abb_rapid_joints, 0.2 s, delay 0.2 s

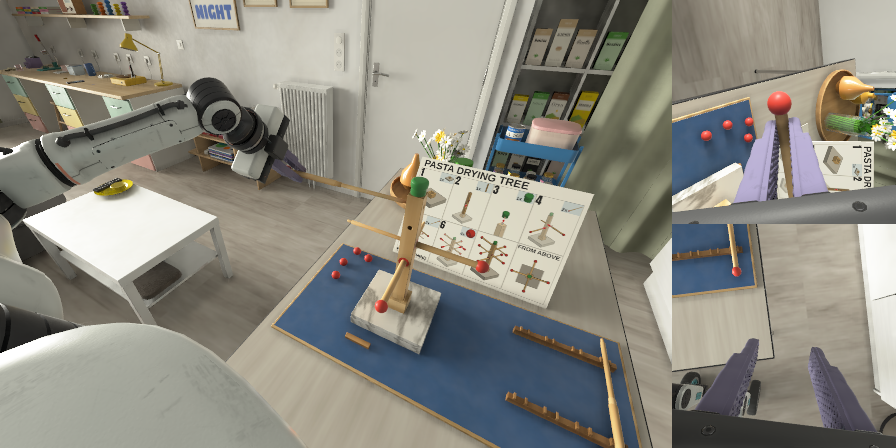R joints 113 70 -88 126 -81 97 -124, 393 -290 343, 24 0 -97, 0 -100 0, 54. L joints 117 97 -106 109 68 -62 -58, 501 554 324, 68 19 -71, 68 20 70, 12. Torso joints 400. Base. Head 45 36. Camera 132 62 625, 57 57 -59, 71 -71 0
T_ROB_R: MoveAbsJ [112.7,70.4,-87.7,126.0,-81.4,96.7,-123.7], vmax, fine, tool0;
T_ROB_R: g_MoveTo 54.0;
T_ROB_L: MoveAbsJ [117.2,97.2,-106.4,109.4,68.3,-61.9,-57.8], vmax, fine, tool0;
T_ROB_L: g_MoveTo 11.8;
Set_torso [400.1];
Set_base [0.0,0.0,0.0];
Set_head [45.1,35.9];

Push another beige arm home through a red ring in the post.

T_ROB_L: MoveAbsJ [116.7,96.4,-106.3,110.5,67.4,-62.1,-55.6], vmax, fine, tool0;
T_ROB_L: g_MoveTo 0.0;
Set_base [-0.1,0.0,0.0];
Set_head [45.1,36.0];
